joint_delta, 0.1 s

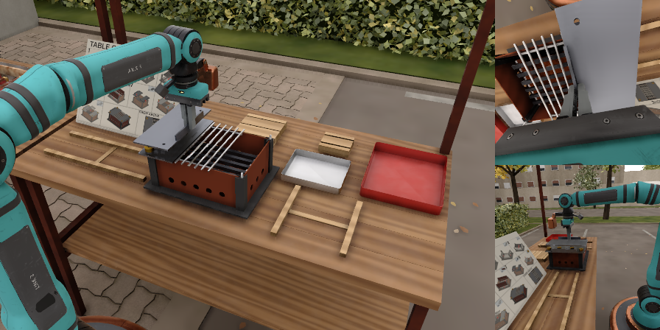R joints -8 -7 101 -1 86 -8, 585 68 193, 0 -1 -100, -27 96 -1, 5. Base. Camera -106 -711 796, 62 52 -59, 64 -77 0

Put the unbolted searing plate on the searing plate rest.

R410491505513506587495 B500500500
